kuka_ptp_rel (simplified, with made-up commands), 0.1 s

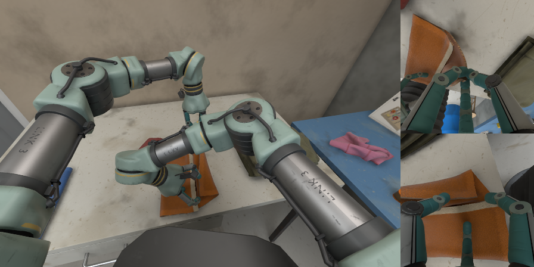R joints 92 -20 -113 87 -140 128 92, 405 68 833, 28 -52 -81, -77 37 -51, 68, tips 0 -42 147, 36 21 147, -36 21 147. L joints 99 14 -102 63 -100 99 0, 595 64 930, -7 -12 -99, 96 -29 -4, 0, tips 0 4 147, 8 -1 148, -8 -9 148. Torso joints 309. Base. Head 6 42. Camera 110 10 1350, 74 8 -67, 10 -99 0

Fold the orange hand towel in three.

R: PTP_REL {A1 0.08, A2 0.65, A3 -0.06, A4 0.60, A5 -0.08, A6 -0.17, A7 0.08}
L: GRIP(43.6)
